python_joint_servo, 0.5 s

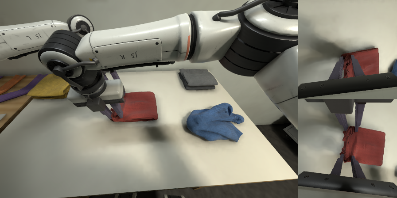R joints 109 -14 -96 81 -83 86 -92, 389 141 42, 23 -5 -97, 11 -99 8, 30. L joints 103 40 -98 88 -69 81 52, 509 158 42, -2 -25 -97, 11 -96 25, 30. Torso joints 206. Base. Head 3 46. Camera 151 4 376, 70 3 -72, 5 -100 0
right.servo_j([1.902, -0.249, -1.671, 1.422, -1.448, 1.510, -1.611])
right.gripper.move(0.030)
left.servo_j([1.800, 0.707, -1.713, 1.531, -1.207, 1.413, 0.909])
left.gripper.move(0.030)
torso.move(0.206)
base.move(0.000, 0.000, 0.000)
head.move(0.050, 0.798)

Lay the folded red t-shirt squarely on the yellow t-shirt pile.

right.servo_j([1.877, -0.248, -1.648, 1.424, -1.476, 1.432, -1.582])
left.servo_j([1.854, 0.689, -1.776, 1.521, -1.236, 1.483, 0.916])
